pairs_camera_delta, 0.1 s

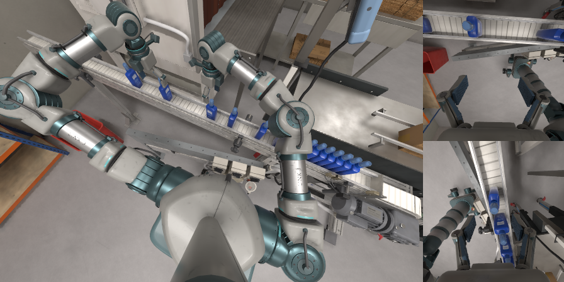R 1 -206 633, 0 37 93, 59 -75 30, 72. L -238 -247 588, 0 36 93, 91 39 -15, 96. Base. Head 25 69. Camera 806, 0 -36 -93

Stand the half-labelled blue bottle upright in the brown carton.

R: position x=+0 y=+0 z=+0 rotation rx=+0.0 ry=+0.0 rz=+0.1 grip=-3 | L: position x=+0 y=+0 z=+0 rotation rx=+0.1 ry=+0.0 rz=+0.0
